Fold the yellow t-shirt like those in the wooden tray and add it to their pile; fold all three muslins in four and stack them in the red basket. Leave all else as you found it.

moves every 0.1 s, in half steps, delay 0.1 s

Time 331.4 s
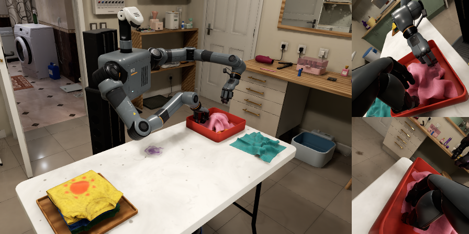C525 R545673606504600504575495566023t517527623i525566625m506566624r487540567e463644526 L583642623502600497557501582026t517474624i525432625m506432624r487460567e528589694

Rt501511498m500496499r500500497 L502502506
R502504502t501510498i500496499m500496499r500500497 L502500506
R502502502t501507498i500496499m500496499r500500497 L500498506
Rt501506498i500495499m500496499r500500497 L500500506
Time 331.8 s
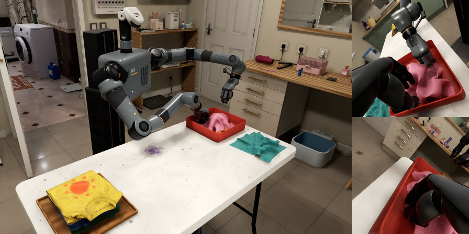C525 R545673606504600503575495566006t518539621i525561624m506561622r487540563e463644526 L584642625502600497557501582026t517474624i525432625m506432624r487460567e528589695

R502502502t500505498r500500497 L500500504
Rt500504499i500497499m500497500 L500500504
R502502502t500504499i500497499r500501498 L500500504e500490502
R502502500m500498500r500501498
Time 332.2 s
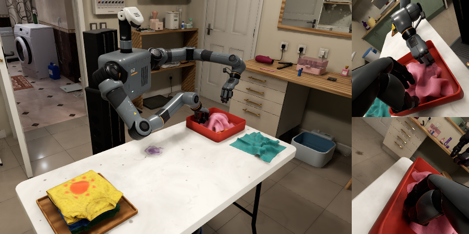C525 R546673606504600504575495566000t518544620i524557623m506557622r487540559e464644526 L583642626502600497557501582026t517474624i525432625m506432624r487460567e527589695

R502502500t501503499i500497500m500498500
R502502500t501503499r500501499 L500500500
Rt501504499m500498500
R502502500i500497499m500498500r500501499 L500500502
